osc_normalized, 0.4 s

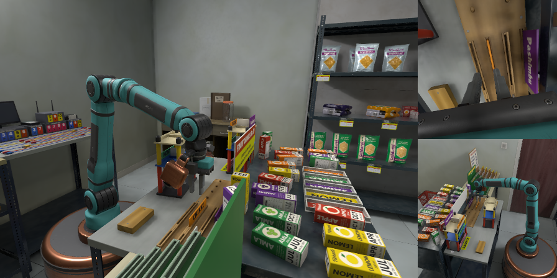R 687 217 97, -2 2 -100, 83 56 0, 24. Base. Camera 1304 -169 458, -79 56 -24, 57 82 1

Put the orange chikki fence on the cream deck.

[0.035, 0.009, -0.092, -0.019, -0.008, 0.002, 0.56, 0.000, 0.000, 0.000]
